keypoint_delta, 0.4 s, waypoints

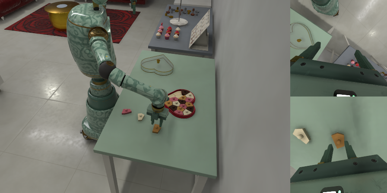R 73 917 787, 0 100 0, 92 0 -39, 37. L -92 623 1755, 0 100 0, -16 0 99, 110. Base. Camera 1842, 0 67 74, 100 -1 0

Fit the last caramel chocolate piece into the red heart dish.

R502527500 L500500500 B500500500
